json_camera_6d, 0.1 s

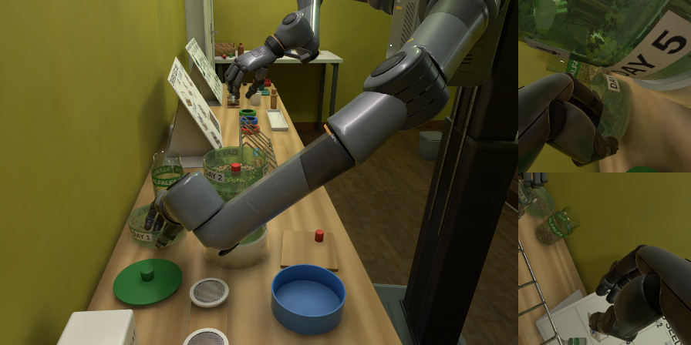R -45 -220 1038, -33 75 57, -83 6 -56, 23, tips 17 27 124, 25 66 125, 6 67 125, -14 67 121. L -196 127 753, -51 72 46, 8 57 -82, 13, tips 17 -32 123, 25 -62 124, 6 -61 124, -14 -61 121. Base. Camera 1273, 1 -90 -43
{"right": {"position": [-0.045, -0.220, 1.038], "rotation": [0.452, 0.661, -0.600, -0.828, 0.061, -0.557], "gripper": 0.023, "thumb": [0.017, 0.027, 0.124], "index": [0.025, 0.066, 0.125], "middle": [0.006, 0.067, 0.125], "ring": [-0.014, 0.067, 0.121]}, "left": {"position": [-0.196, 0.127, 0.753], "rotation": [0.854, 0.383, 0.351, 0.078, 0.573, -0.816], "gripper": 0.013, "thumb": [0.017, -0.032, 0.123], "index": [0.025, -0.062, 0.124], "middle": [0.006, -0.061, 0.124], "ring": [-0.014, -0.061, 0.121]}, "base": [0.000, 0.000, 0.000]}

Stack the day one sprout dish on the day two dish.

{"right": {"position": [-0.045, -0.220, 1.038], "rotation": [0.452, 0.661, -0.600, -0.828, 0.061, -0.557], "gripper": 0.023, "thumb": [0.017, 0.027, 0.124], "index": [0.026, 0.066, 0.125], "middle": [0.006, 0.066, 0.125], "ring": [-0.015, 0.066, 0.121]}, "left": {"position": [-0.196, 0.127, 0.753], "rotation": [0.854, 0.384, 0.351, 0.078, 0.573, -0.816], "gripper": 0.006, "thumb": [0.017, -0.036, 0.123], "index": [0.025, -0.058, 0.124], "middle": [0.006, -0.056, 0.124], "ring": [-0.014, -0.056, 0.121]}, "base": [0.000, 0.000, 0.000]}
